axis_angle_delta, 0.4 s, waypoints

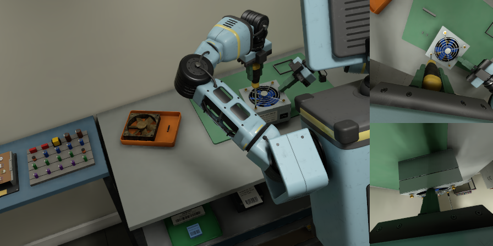R 553 22 113, 2 81 -59, -100 2 0, 0. L 504 152 266, 1 0 -100, 30 -95 0, 31. Base. Camera -572 575 1235, 69 -10 -71, -26 -96 -13

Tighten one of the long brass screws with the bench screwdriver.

right position: 0.0 -0.1 -0.8; rotation: -0.92 0.38 0.04 1.0
left position: 0.0 -0.3 -0.3; rotation: 0.00 0.00 -1.00 54.9; gripper: 0.0
base: 0.0 0.0 0.0
